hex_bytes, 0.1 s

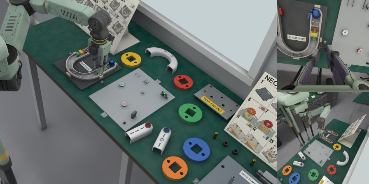R -74 997 1078, 1 100 0, 79 -1 -62, 23. Base. Camera 1093, 7 73 68, 99 -10 0

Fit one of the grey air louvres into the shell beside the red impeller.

8AB6BB8058127F1848DEA800800800
